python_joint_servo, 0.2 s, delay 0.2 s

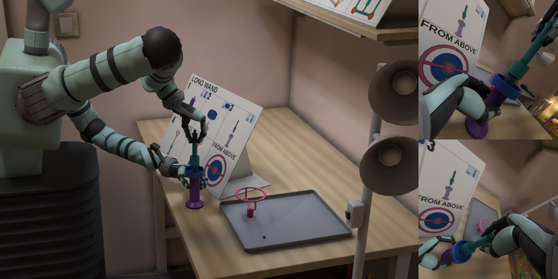R joints 121 53 -107 127 98 -96 158, 457 -121 948, 0 1 -100, 89 -45 -1, 4, tips 10 31 104, 18 50 105, 3 44 104. L joints 30 17 -50 92 7 -11 108, 458 -117 803, 0 -99 -17, -100 0 0, 23, tips 13 -21 104, 18 -56 105, 5 -56 105. Torso joints 204. Base. Camera 155 -1522 1555, 22 89 -39, 97 -24 0
right.servo_j([2.114, 0.924, -1.868, 2.220, 1.703, -1.668, 2.764])
right.gripper.move(0.004)
right.move_thumb(0.010, 0.031, 0.104)
right.move_index(0.018, 0.050, 0.105)
right.move_middle(0.003, 0.044, 0.104)
left.servo_j([0.516, 0.290, -0.866, 1.607, 0.116, -0.196, 1.890])
left.gripper.move(0.023)
left.move_thumb(0.013, -0.021, 0.104)
left.move_index(0.018, -0.056, 0.105)
left.move_middle(0.005, -0.056, 0.105)
torso.move(0.204)
base.move(0.000, 0.000, 0.000)

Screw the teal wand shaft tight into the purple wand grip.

right.servo_j([2.141, 0.891, -1.887, 2.197, 1.762, -1.698, 2.823])
right.gripper.move(0.009)
right.move_thumb(0.010, 0.028, 0.104)
right.move_index(0.019, 0.053, 0.105)
right.move_middle(0.003, 0.047, 0.104)
left.servo_j([0.513, 0.289, -0.866, 1.605, 0.111, -0.195, 1.886])
left.gripper.move(0.008)
left.move_thumb(0.016, -0.064, 0.080)
left.move_index(0.016, -0.024, 0.088)
left.move_middle(0.004, -0.039, 0.097)
